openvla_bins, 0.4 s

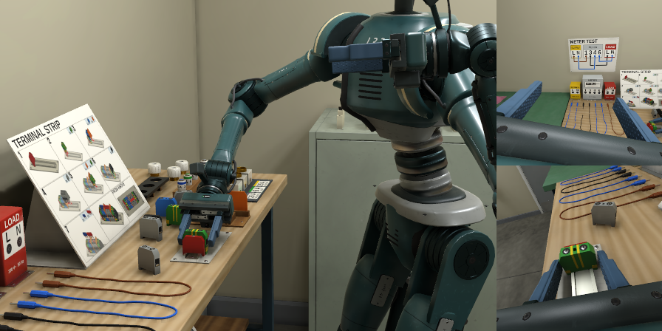R -109 155 1746, -19 65 -74, -98 -4 21, 55. L 130 -151 1194, -99 5 14, 14 2 99, 110. Base. Camera 602, -2 -97 -24

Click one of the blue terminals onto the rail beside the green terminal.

128 123 128 128 128 128 148 128 128 128 128 128 128 255 128 128 128
